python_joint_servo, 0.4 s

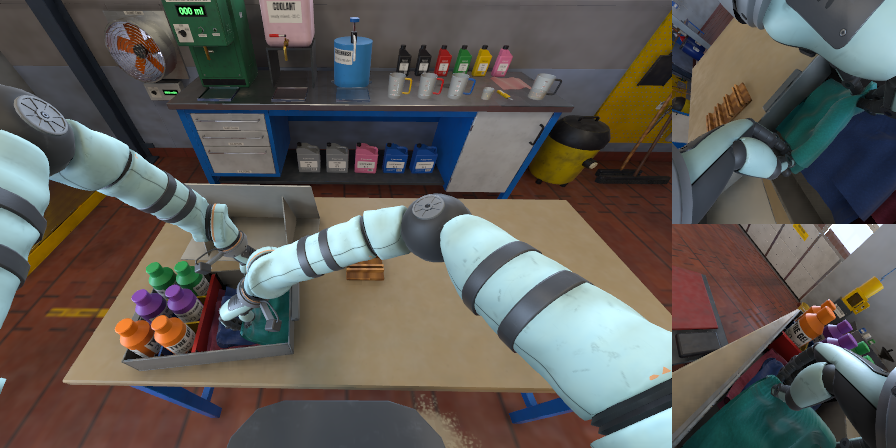R joints 87 1 -102 75 101 -32 1, 317 206 933, 1 -5 -100, -10 99 -5, 0, tips 13 36 103, 17 49 104, 4 48 104. L joints 104 41 -147 94 -12 21 85, 434 217 933, -3 32 -95, -9 94 32, 0, tips 14 -42 102, 19 -50 107, 5 -35 100. Torso joints 370. Base. Head 0 45. Camera 87 2 1502, 69 0 -72, 0 -100 0
right.servo_j([1.526, 0.017, -1.774, 1.309, 1.761, -0.559, 0.022])
right.gripper.move(0.000)
right.move_thumb(0.013, 0.036, 0.103)
right.move_index(0.017, 0.049, 0.104)
right.move_middle(0.004, 0.048, 0.104)
left.servo_j([1.822, 0.711, -2.571, 1.637, -0.202, 0.364, 1.478])
left.gripper.move(0.000)
left.move_thumb(0.014, -0.042, 0.102)
left.move_index(0.019, -0.050, 0.107)
left.move_middle(0.005, -0.035, 0.100)
torso.move(0.370)
base.move(0.000, 0.000, 0.000)
head.move(0.001, 0.785)

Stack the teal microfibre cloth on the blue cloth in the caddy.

right.servo_j([1.465, -0.027, -1.761, 1.230, 1.758, -0.532, -0.050])
right.move_thumb(0.018, 0.066, 0.084)
right.move_index(0.017, 0.026, 0.093)
right.move_middle(0.004, 0.038, 0.099)
left.servo_j([1.785, 0.708, -2.560, 1.616, -0.419, 0.358, 1.671])
left.move_thumb(0.018, -0.071, 0.083)
left.move_index(0.015, -0.020, 0.091)
left.move_middle(0.005, -0.033, 0.099)
torso.move(0.372)
